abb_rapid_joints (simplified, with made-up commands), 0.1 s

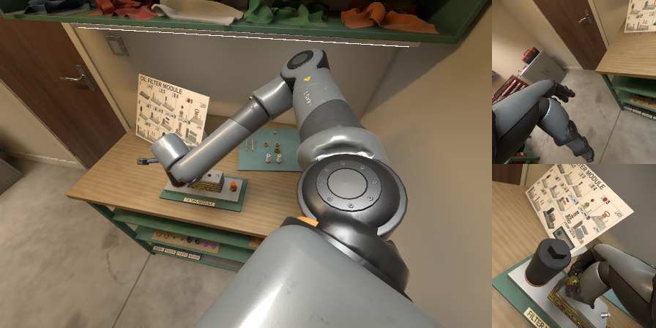R joints 78 72 -101 125 46 -82 129, 538 -245 116, 0 0 -100, 66 -75 0, 16, tips 16 30 123, 25 61 124, 6 64 124, -13 41 65. L joints 20 47 -7 128 39 -97 36, 542 273 255, 0 0 -100, -100 0 0, 96, tips 17 13 122, 29 -106 123, 6 -107 125, -18 -107 121. Torso joints 732. Base. Head -48 48. Camera 103 -59 625, 45 -50 -74, -74 -67 0
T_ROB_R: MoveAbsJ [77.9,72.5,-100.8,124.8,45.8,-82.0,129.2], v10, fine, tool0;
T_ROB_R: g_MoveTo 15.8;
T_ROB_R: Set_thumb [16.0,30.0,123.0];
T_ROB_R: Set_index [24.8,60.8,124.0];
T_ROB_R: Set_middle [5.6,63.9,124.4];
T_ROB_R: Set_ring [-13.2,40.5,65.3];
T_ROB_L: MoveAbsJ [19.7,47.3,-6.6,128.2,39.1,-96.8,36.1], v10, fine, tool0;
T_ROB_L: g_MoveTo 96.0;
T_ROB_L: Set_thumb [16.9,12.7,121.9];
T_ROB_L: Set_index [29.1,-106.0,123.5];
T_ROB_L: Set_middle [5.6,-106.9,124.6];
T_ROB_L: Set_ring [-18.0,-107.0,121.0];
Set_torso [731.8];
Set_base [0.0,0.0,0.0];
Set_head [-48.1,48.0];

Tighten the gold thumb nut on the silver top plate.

T_ROB_R: MoveAbsJ [77.9,71.7,-100.4,124.2,46.8,-83.1,130.4], v40, fine, tool0;
T_ROB_R: g_MoveTo 0.0;
T_ROB_R: Set_thumb [21.4,65.9,106.0];
T_ROB_R: Set_index [23.8,44.3,117.0];
T_ROB_R: Set_middle [5.6,45.5,115.4];
T_ROB_R: Set_ring [-13.2,40.5,62.3];
T_ROB_L: MoveAbsJ [19.8,47.3,-6.7,128.1,39.1,-96.8,36.1], v10, fine, tool0;
